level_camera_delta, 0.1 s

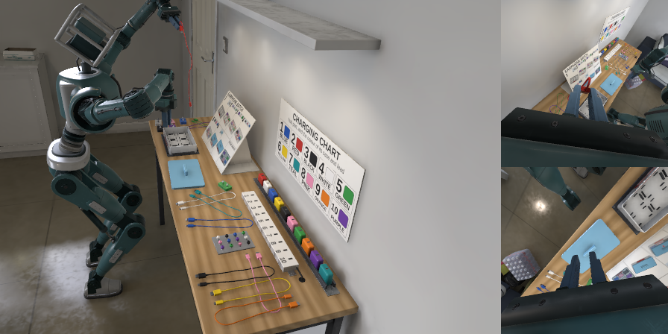R -322 670 1550, 0 100 -1, 29 1 96, 19. L -343 352 2065, 62 57 -54, -66 0 -75, 16. Base. Camera 910, 3 49 87, 100 -6 0

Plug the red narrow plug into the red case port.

R500500500 L500500500500500500485 B500500500
